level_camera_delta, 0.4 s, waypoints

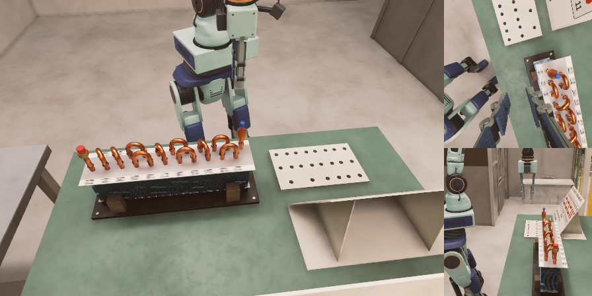R 37 379 604, 1 100 0, 10 0 -100, 33. Base. Camera 713, -1 73 68, 100 1 0

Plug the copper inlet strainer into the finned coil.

R498498515501500500500 B500500500
